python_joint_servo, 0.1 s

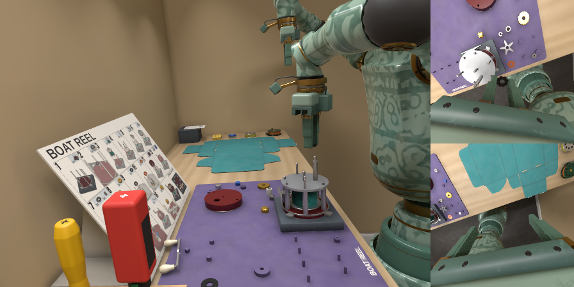R joints 143 52 -97 112 -104 133 -166, 391 -238 371, 0 0 -100, 0 -100 0, 110. L joints 121 54 -104 136 130 -100 82, 364 201 174, 1 0 -100, -48 -88 0, 23. Torso joints 266. Base. Camera 446 907 358, 21 -95 -24, -98 -19 -10
right.servo_j([2.502, 0.912, -1.685, 1.953, -1.813, 2.322, -2.898])
right.gripper.move(0.110)
left.servo_j([2.117, 0.945, -1.821, 2.372, 2.276, -1.743, 1.427])
left.gripper.move(0.023)
torso.move(0.266)
base.move(0.000, 0.000, 0.000)

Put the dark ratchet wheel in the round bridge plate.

left.servo_j([2.232, 1.085, -1.855, 2.366, 2.394, -1.840, 1.489])
left.gripper.move(0.014)
